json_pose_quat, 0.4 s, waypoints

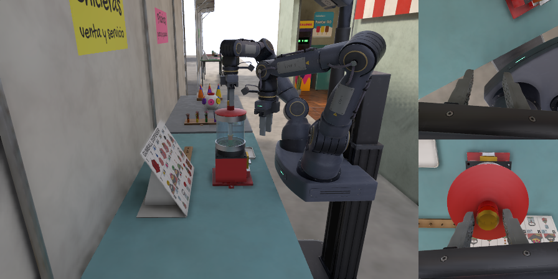R 388 -74 369, -1 0 -100, -8 100 0, 41. L 271 129 302, 0 -1 -100, -58 -81 1, 42. Base. Camera 484 1148 641, 0 -94 -34, -100 1 -2
{"right": {"position": [0.388, -0.074, 0.369], "rotation": [0.003, 0.040, -0.999, 0.000], "gripper": 0.041}, "left": {"position": [0.271, 0.129, 0.302], "rotation": [0.004, 0.952, -0.305, -0.001], "gripper": 0.042}, "base": [0.000, 0.000, 0.000]}

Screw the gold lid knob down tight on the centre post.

{"right": {"position": [0.388, -0.074, 0.370], "rotation": [0.003, 0.038, -0.999, 0.000], "gripper": 0.001}}
